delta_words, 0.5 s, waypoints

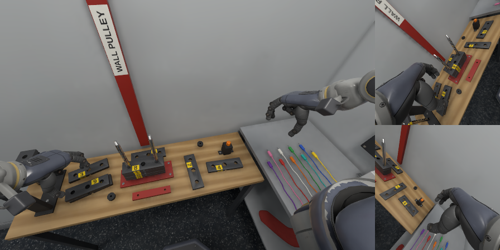R 289 361 334, 0 100 0, -46 0 89, 63, tips 16 7 125, 24 86 126, 6 86 126, -10 40 66, -22 39 59. L -323 436 190, -2 100 2, -31 1 -95, 69, tips 15 -5 124, 24 -89 125, 7 -88 126, -10 -40 66, -22 -39 60. Base. Head -12 48. Camera 1506, 0 74 67, 100 0 0

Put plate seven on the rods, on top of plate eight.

R right 0 close 1t500500500i500500500m500500500r500500500l500500500 L right 155 down 111 away 46 tipaway 2 cw 24 tipleft 2 close 1t500500500m500500500l500500500 B500500500
